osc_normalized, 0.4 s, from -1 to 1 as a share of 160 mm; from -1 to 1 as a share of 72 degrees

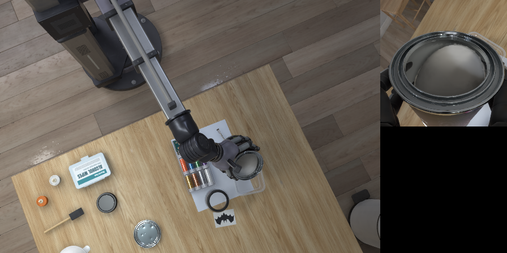R 259 -870 888, 57 -34 -74, -77 -54 -34, 94, tips 18 -52 147, 18 58 148, -18 60 147, -18 -54 147. Camera 75 -877 2164, 5 14 -99, 91 -41 -1

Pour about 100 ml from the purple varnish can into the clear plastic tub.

[-0.003, 0.003, -0.062, 0.107, 0.013, -0.004, -0.26, 0.000, 0.000, 0.000, 0.000, 0.000, 0.000, 0.000, 0.000, 0.000, 0.000, 0.000, 0.000]
